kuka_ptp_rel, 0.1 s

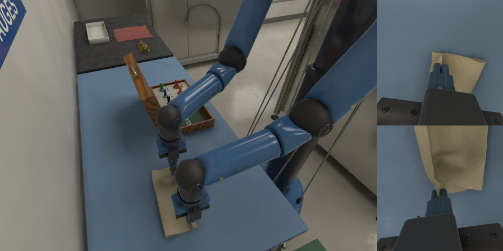R joints -19 23 62 0 -85 -60, 546 -55 43, 1 0 -100, 98 -18 1, 2. L joints -7 27 57 0 -83 87, 585 150 43, 1 0 -100, 98 -17 1, 2. Torso joints 803. Base. Camera 716 393 691, -34 -64 -69, -88 48 -1

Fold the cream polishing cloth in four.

R: PTP_REL {A1 -0.01, A2 -0.04, A3 0.09, A4 -0.01, A5 -0.03, A6 0.01}
R: GRIP(1.1)
L: PTP_REL {A1 -0.01, A2 -0.09, A3 0.23, A4 0.00, A5 -0.13, A6 0.01}
L: GRIP(0.8)
